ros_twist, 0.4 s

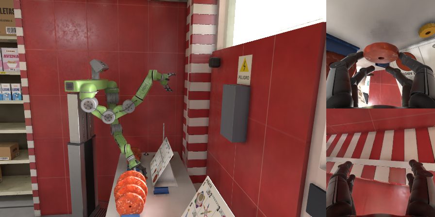R 648 177 772, 44 86 -26, 12 23 97, 126, tips 18 -74 147, 18 74 147, -18 74 147, -18 -74 147. L 494 -210 69, 60 -29 -74, 43 90 0, 74, tips 19 46 147, 18 -44 146, -18 -22 144, -18 20 144. Base. Camera 919 -1637 864, -18 97 -17, 98 19 1

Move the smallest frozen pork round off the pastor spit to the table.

right_twist: {linear: {x: 0.000, y: 0.000, z: 0.000}, angular: {x: 0.00, y: 0.00, z: 0.00}}
right_gripper: {position: 0.126}
right_thumb: {thumb_x: 0.000, thumb_y: 0.000, thumb_z: 0.000}
right_index: {index_x: 0.000, index_y: 0.000, index_z: 0.000}
right_middle: {middle_x: 0.000, middle_y: 0.000, middle_z: 0.000}
right_ring: {ring_x: 0.000, ring_y: 0.000, ring_z: 0.000}
left_twist: {linear: {x: -0.017, y: -0.016, z: -0.019}, angular: {x: 0.02, y: 0.00, z: -0.07}}
left_gripper: {position: 0.059}
left_thumb: {thumb_x: 0.000, thumb_y: -0.010, thumb_z: 0.000}
left_index: {index_x: 0.000, index_y: 0.014, index_z: -0.002}
left_middle: {middle_x: 0.000, middle_y: 0.014, middle_z: -0.002}
left_ring: {ring_x: 0.000, ring_y: -0.011, ring_z: -0.002}
cmd_vel: {linear: {x: 0.000, y: 0.000}, angular: {z: 0.000}}
